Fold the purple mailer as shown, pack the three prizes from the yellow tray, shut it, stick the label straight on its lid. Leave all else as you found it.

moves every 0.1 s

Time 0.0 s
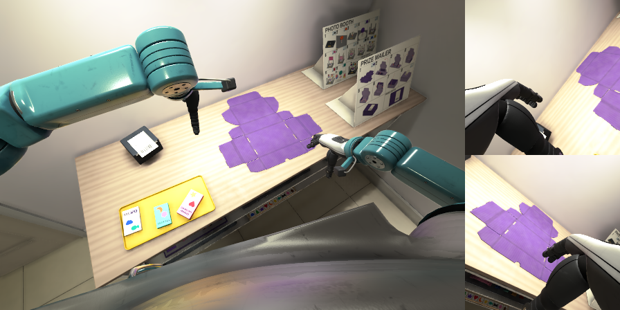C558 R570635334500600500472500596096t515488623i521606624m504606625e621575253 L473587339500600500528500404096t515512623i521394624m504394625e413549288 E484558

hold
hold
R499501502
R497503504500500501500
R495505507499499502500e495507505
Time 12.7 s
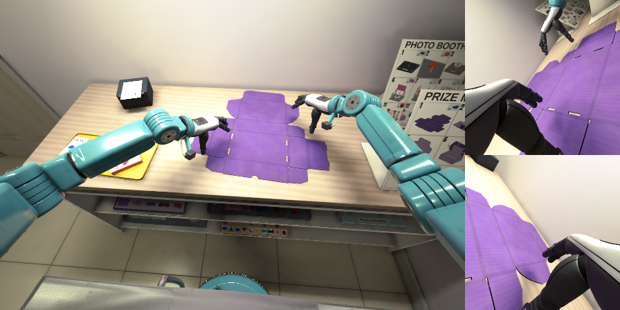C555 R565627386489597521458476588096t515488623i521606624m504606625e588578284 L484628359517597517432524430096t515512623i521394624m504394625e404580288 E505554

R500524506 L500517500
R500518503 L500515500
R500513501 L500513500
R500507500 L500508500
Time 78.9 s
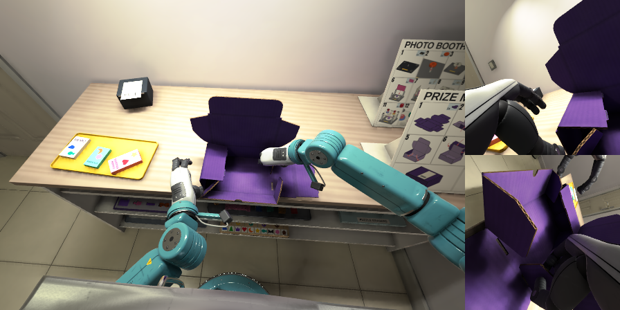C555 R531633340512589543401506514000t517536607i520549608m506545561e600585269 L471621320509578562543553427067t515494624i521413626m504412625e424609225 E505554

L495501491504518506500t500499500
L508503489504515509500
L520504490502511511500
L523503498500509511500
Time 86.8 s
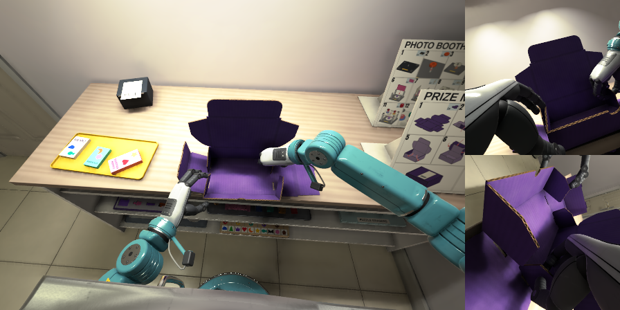C555 R531633340512589544401506514000t517536607i520550608m506545561e600585268 L479626311550566556507561421067t515494624i521412625m504412625e412601209 E505554

hold
hold
L494497489497499500500
L486494477494498500500
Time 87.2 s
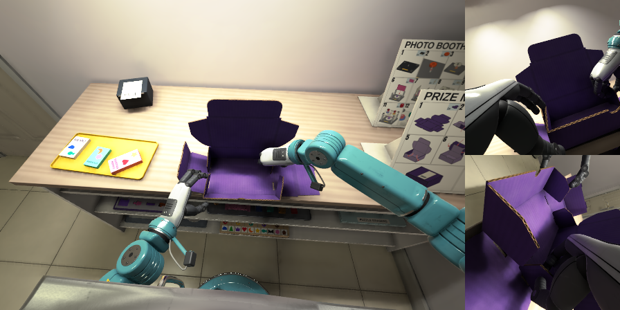C555 R531633340512589544401506514000t517536607i520550608m506545561e600585268 L478625310549568555507560420067t515494624i521412625m504412625e411600208 E505554

L476496473490501498500
L468502477486504496500
L463506488484505494500
L462508498483504493500e445462528
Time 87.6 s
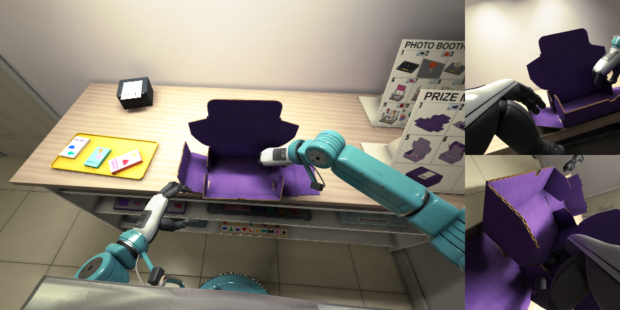C555 R531633340512589544401506514000t517536607i520550608m506545561e600585268 L466625300554574540506544410067t515494624i521412625m504412625e391587208 E505554

L467509503482503492500
L475512507482503492500
L485513519482502491500
L492514530482501492500
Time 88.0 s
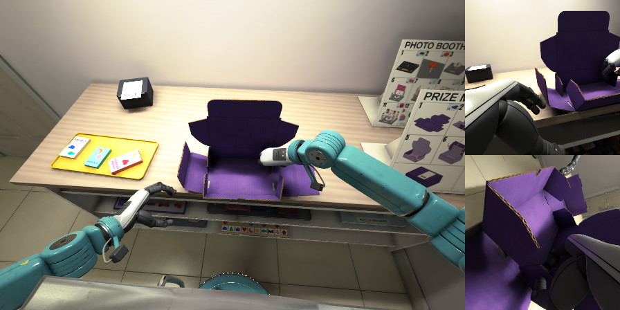C555 R531633340512589544401506514000t517536607i520550608m506545561e600585268 L455630302565574517506518402067t515494624i521412625m504412625e375575224 E505554

L500513530485500494500
L506510522490500496500
L506505512495500497500
L502502504498500499500
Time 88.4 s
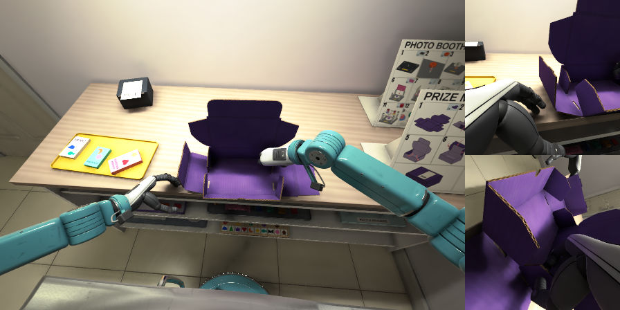C555 R531633340512589544401506514000t517536607i520550608m506545561e600585268 L456634311571570506507502400067t515494624i521412625m504412625e373574240 E505554

hold
hold
L508499501501501500500
L515498500503501500500
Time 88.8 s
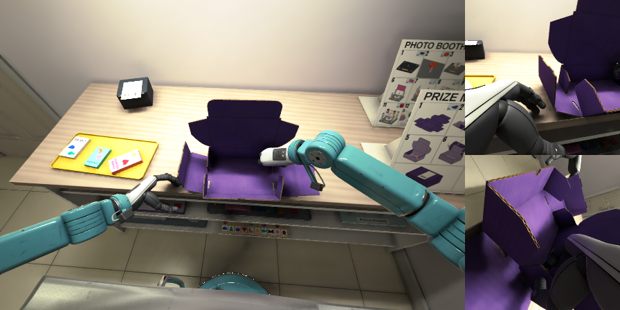C555 R531633340512589544401506514000t517536607i520550608m506545561e600585268 L457634311571570505506502400067t515494624i521412625m504412625e374574241 E505554

L515495500510501500500
L511492499515500500500
L511490498517500500500
L513491498517500500500
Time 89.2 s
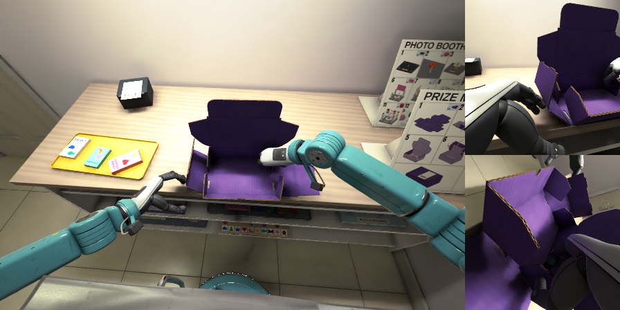C555 R531633340512589544401506514000t517536607i520550608m506545561e600585268 L463631311571568518505520402067t515494624i521412625m504412625e380583232 E505554

L514492499516499502500i500501501
L515493500516498504500e529523473
L517494500516497506500
L519496500515495508500
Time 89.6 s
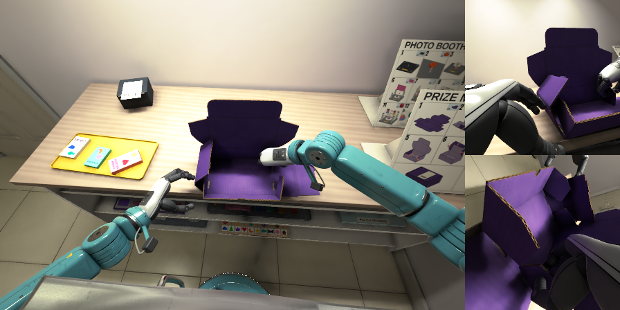C555 R531633340512589544401506514000t517536607i520550608m506545561e600585268 L469628311566566536506543410066t515494624i521413626m504412625e392593219 E505554

L520497500514493509500
L521497500513492510500
L522497500510491510500
L521498500508490510500i502499499
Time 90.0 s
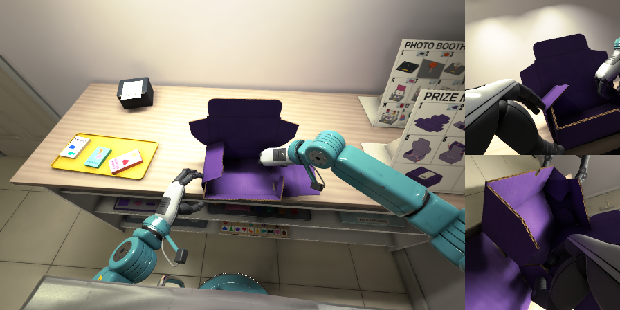C555 R531633340512589544401506514000t517536607i520550608m506545561e600585268 L477626312551566555509560421067t515494624i520413626m504412625e415601207 E505554

L514500500504493507500
hold
L503501501500501500500
hold
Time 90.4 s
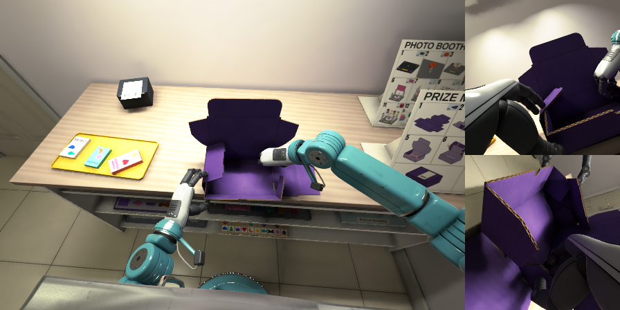C555 R531633340512589544401506514000t517536607i520550608m506545561e600585268 L480625312543566561510564424067t515494624i521411625m503412625e427602202 E505554

L502502501i501502501m501501501
L502502501499500500500
L504501502498495503500m502500501e504502503
L506500504496490506500i500502500e508504506
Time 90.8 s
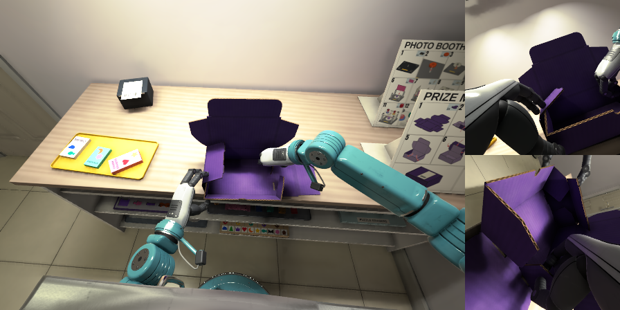C555 R531633340512589544401506514000t517536607i520550608m506545561e600585268 L480625312540567562512564424067t515494624i522412626m504413626e428602201 E505554

L506499507494490507500i500502500e502508515
L506499510492492507500m501499500e495512525
L504499514491495508500i500501500m500500499e491514534
L504499517490497508500m499500499e490513541
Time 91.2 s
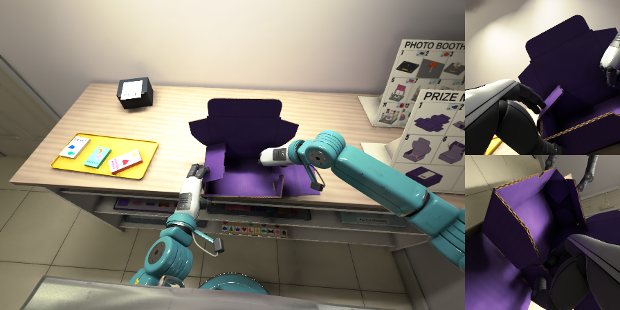C555 R531633340512589544401506514000t517536607i520550608m506545561e600585268 L481624316524576560516558420067t515495624i522413625m505413626e428606210 E505554

L503500517490500507500t500499500e490511542
L502500516491502506500i499500500m499500500e493508536
L501501511494502504500t501498500e497504522
Lt501497500e499501509
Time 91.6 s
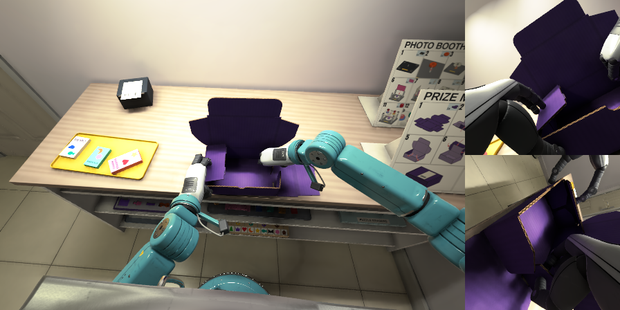C555 R531633340512589544401506514000t517536607i520550608m506545561e600585268 L481623321518584551511550414068t514496624i521413625m504412625e426609223 E505554

Lt501496500
hold
L501503502499501501500t501496500
L502503502500504505500
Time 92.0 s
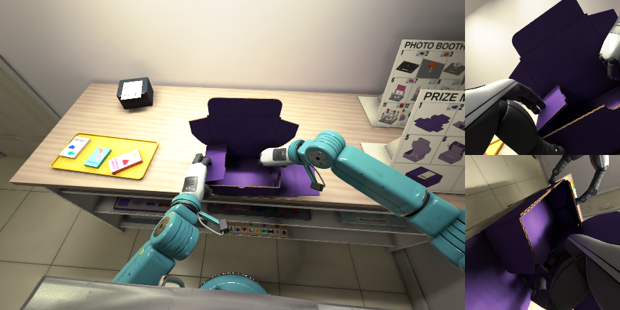C555 R531633340512589544401506514000t517536607i520550608m506545561e600585268 L482623321517584551510550414068t515495624i521413625m504412625e426610224 E505554

L504504502500508509500t501496501
L506505503498511512500i501500501m501501501
L506507503496511512500t501496501i501500501m501502501
L505509503493510511500t500496500
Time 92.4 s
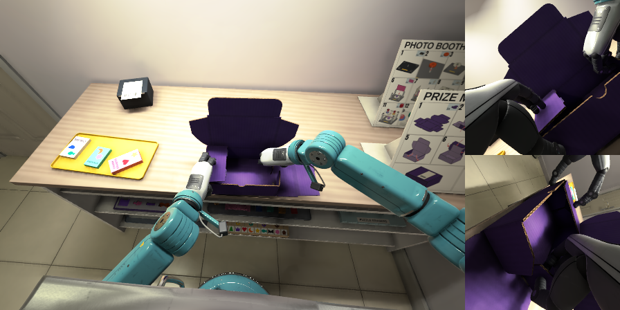C555 R531633340512589544401506514000t517536607i520550608m506545561e600585269 L483624322510587549491549414067t516493625i521412626m504411625e422610230 E505554

L504512504489509511500
L503513505487506511500m501504500
L501513505486503511500t500498499i500500499m501505500
L501511505486502511500m500506500
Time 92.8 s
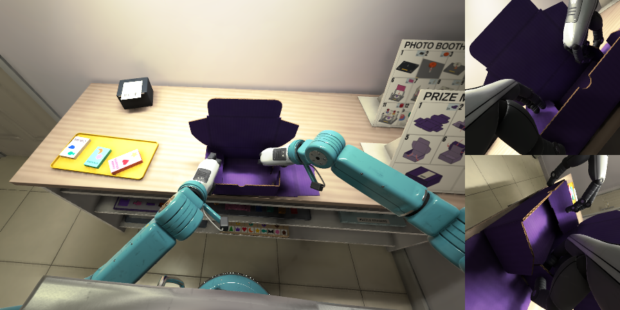C555 R531633340512589544401506514000t517536607i520550608m506545561e600585269 L484627322500594534477533409066t516493624i521413626m505411625e423610240 E505554

L500510505487501512500e512500527
L498510505488500512500t499498500e513499526
L496509504489499512500m499503500e510498526
L496507503492499508500t499498501e505498518
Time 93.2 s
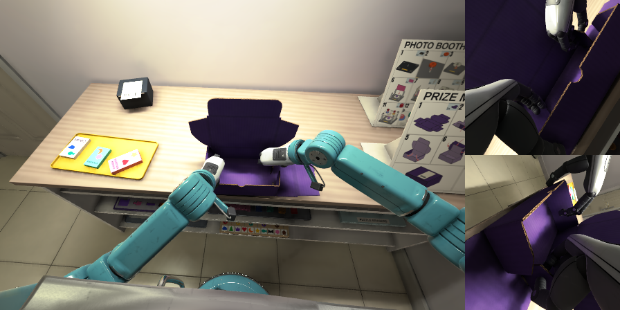C555 R531633340512589544401506514000t517536607i520550608m506545561e600585269 L484630323484597519472514405065t516493624i521413625m505414625e429610251 E505554

Lt498499501m498502500e501498508
hold
hold
L496503502499500500500m499501500
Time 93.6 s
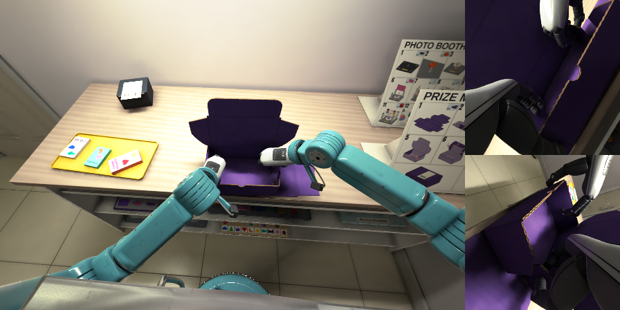C555 R531633340512589544401506514000t517536607i520550608m506545561e600585268 L484630323482597516472510405066t515494625i521413625m504414625e429610253 E505554

L494502499498505499500
L492501497496510497500
L491500498495514496500m499501500
L491500501494516496500t500500499
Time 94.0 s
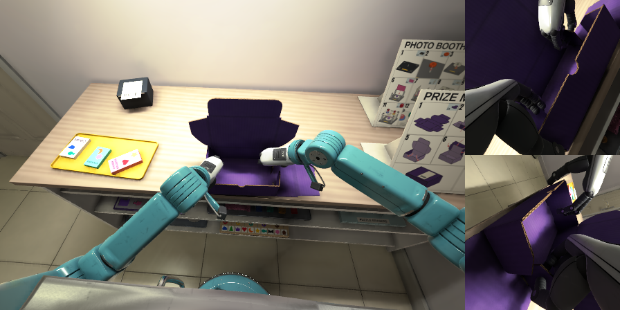C555 R531633340512589544401506514000t517536607i520550608m506545561e600585268 L483630322486598514462508408065t514493625i521413625m504412625e423608253 E505554

L491500504494517496500t501501499
L490501506494517496500
L491502507496517498500t500501500
L492502507500517499500
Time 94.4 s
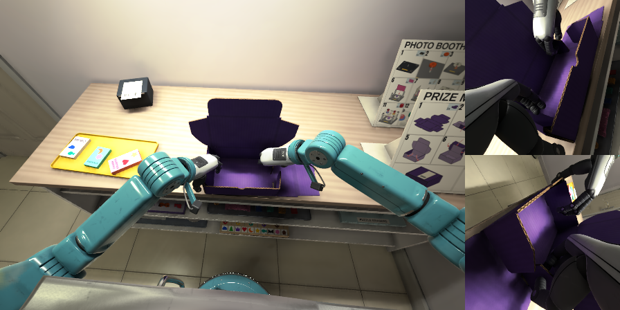C555 R531633340512589544401506514000t517536607i520550608m506545561e600585268 L480630323495599510438504422066t515493624i521413625m504413625e413604258 E505554

L494504506503517500500
L494505507506517501500
L494506507508517501500
L495505507509517501500
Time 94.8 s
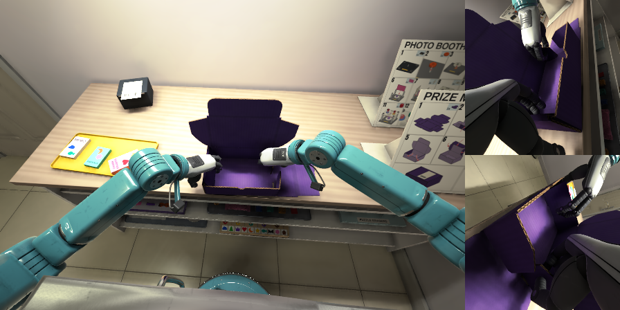C555 R531633340512589544401506514000t517536607i520550608m506545561e600585268 L478631326498598519420510441066t515494624i521413625m504413625e404600260 E505554

L496504507510516501500
L496503507510515502500
L497503508510515503500m500500501
L498503508510515503500
